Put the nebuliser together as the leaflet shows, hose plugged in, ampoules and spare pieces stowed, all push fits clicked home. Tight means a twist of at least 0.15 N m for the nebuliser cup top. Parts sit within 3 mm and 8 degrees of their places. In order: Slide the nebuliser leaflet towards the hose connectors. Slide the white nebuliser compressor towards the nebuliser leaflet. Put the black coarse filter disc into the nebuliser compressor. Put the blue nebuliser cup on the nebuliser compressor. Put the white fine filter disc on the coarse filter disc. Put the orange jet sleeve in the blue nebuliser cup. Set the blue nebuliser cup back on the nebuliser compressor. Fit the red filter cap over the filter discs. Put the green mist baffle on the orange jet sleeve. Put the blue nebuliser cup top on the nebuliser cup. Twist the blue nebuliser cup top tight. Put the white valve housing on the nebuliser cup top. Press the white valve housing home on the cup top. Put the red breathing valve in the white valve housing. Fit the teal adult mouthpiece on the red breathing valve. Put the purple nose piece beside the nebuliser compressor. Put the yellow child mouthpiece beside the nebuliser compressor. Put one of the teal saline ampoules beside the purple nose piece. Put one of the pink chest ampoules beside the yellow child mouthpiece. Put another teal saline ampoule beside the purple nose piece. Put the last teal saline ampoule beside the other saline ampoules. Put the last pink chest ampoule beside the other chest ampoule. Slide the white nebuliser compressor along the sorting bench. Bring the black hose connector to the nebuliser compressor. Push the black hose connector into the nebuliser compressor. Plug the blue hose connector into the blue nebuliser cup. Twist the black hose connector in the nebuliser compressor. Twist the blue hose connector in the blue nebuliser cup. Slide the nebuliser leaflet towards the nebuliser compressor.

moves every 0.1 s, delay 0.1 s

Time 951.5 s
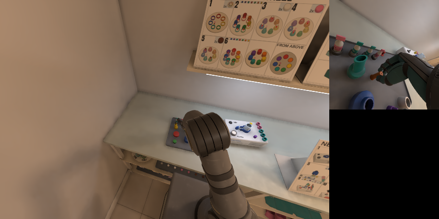C549 R549672354500600500584500554006t513528605i520548606m506546605e524565287 E517549

R501494500i499494498
R501483500
R505471501
R512463504i498493498m500497498
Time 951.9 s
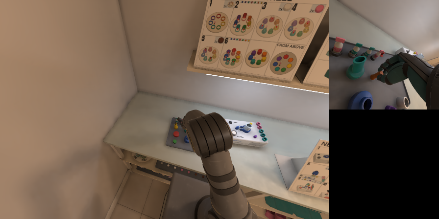C549 R549670354500600500584500554004t512530604i521548606m505546605e525564287 E517549

R525460507
R541461511
R554465512499499500500t502510497
R562469512i498492497m500497499
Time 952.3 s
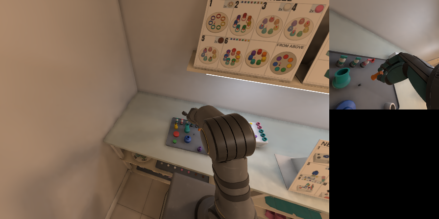C549 R555659355500600500584500554004t512530604i521548606m505545604e531558282 E517549

R566471510
R567473508500499499500
R568474506t502511496
R569475503
